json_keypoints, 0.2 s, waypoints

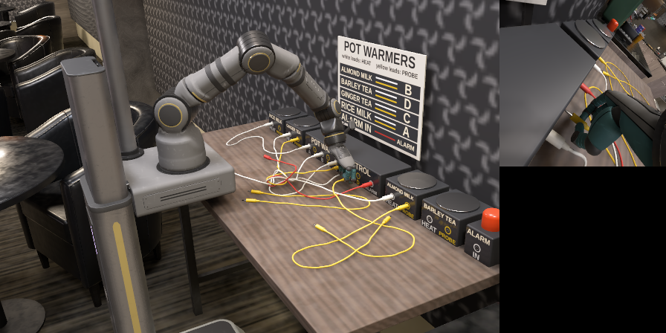R 503 -143 844, 8 17 -98, -9 -98 -18, 0, tips 15 29 90, 15 46 92, 6 38 53. Base. Camera -272 -1313 1513, 34 85 -40, 91 -40 -7
{"arm": {"points": [494.0, -163.1, 962.1, 503.9, -132.8, 846.0, 502.0, -152.4, 842.4], "thumb": [14.6, 29.4, 90.3], "index": [15.5, 46.0, 92.2], "middle": [5.6, 37.6, 53.1]}, "base": [0.0, 0.0, 0.000]}

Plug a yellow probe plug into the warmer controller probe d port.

{"arm": {"points": [501.7, -163.3, 962.3, 511.8, -133.1, 846.2, 509.9, -152.7, 842.7], "thumb": [17.8, 45.5, 81.8], "index": [19.6, 30.0, 80.9], "middle": [5.6, 37.4, 53.6]}}
